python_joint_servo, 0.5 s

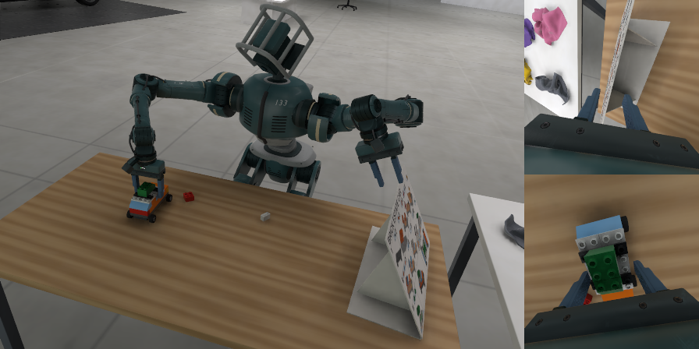R joints 104 40 -112 85 102 -78 29, 525 -232 71, -1 1 -100, 21 -98 -1, 76. L joints 144 63 -126 89 -98 114 14, 423 510 308, -1 50 -87, 3 -87 -50, 41. Torso joints 232. Base. Camera 1407 548 828, -80 -33 -50, -42 90 7
right.servo_j([1.811, 0.701, -1.963, 1.487, 1.788, -1.354, 0.513])
right.gripper.move(0.076)
left.servo_j([2.515, 1.094, -2.195, 1.561, -1.705, 1.989, 0.246])
left.gripper.move(0.041)
torso.move(0.232)
base.move(0.000, 0.000, 0.000)

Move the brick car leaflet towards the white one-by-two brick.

right.servo_j([2.015, 0.872, -1.927, 1.628, 1.862, -1.547, 0.489])
left.servo_j([2.506, 1.118, -2.203, 1.572, -1.724, 1.972, 0.242])
